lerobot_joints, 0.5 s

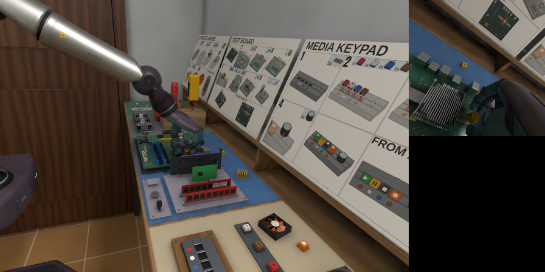R joints 11 20 7 99 -12 26 13, 595 -41 51, -2 -1 -100, 99 -16 -2, 22, tips 14 28 124, 24 65 125, 6 65 125, -10 40 66, -22 39 60. Torso joints 506. Base. Camera 404 -673 372, 34 86 -38, 94 -34 6
{"j1.pos": 10.8, "j2.pos": 19.6, "j3.pos": 7.1, "j4.pos": 98.8, "j5.pos": -12.2, "j6.pos": 26.1, "j7.pos": 13.2, "grip.pos": 23, "thumb_x.pos": 14.4, "thumb_y.pos": 28.3, "thumb_z.pos": 123.9, "index_x.pos": 24.0, "index_y.pos": 65.5, "index_z.pos": 125.2, "middle_x.pos": 6.5, "middle_y.pos": 65.5, "middle_z.pos": 125.2, "ring_x.pos": -9.6, "ring_y.pos": 39.6, "ring_z.pos": 65.8, "little_x.pos": -21.5, "little_y.pos": 38.9, "little_z.pos": 59.6, "t1.pos": 506.4, "forward.pos": 0.0, "left.pos": 0.0, "turn_left.pos": 0.0}

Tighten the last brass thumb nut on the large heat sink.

{"j1.pos": 47.3, "j2.pos": 36.7, "j3.pos": 46.9, "j4.pos": 84.3, "j5.pos": 6.3, "j6.pos": 48.5, "j7.pos": -62.3, "grip.pos": 23, "thumb_x.pos": 14.7, "thumb_y.pos": 28.7, "thumb_z.pos": 123.9, "index_x.pos": 24.0, "index_y.pos": 65.5, "index_z.pos": 125.2, "middle_x.pos": 6.4, "middle_y.pos": 64.7, "middle_z.pos": 125.1, "ring_x.pos": -9.7, "ring_y.pos": 39.7, "ring_z.pos": 65.9, "little_x.pos": -21.4, "little_y.pos": 38.9, "little_z.pos": 59.6, "t1.pos": 505.5, "forward.pos": 0.0, "left.pos": 0.0, "turn_left.pos": 0.0}
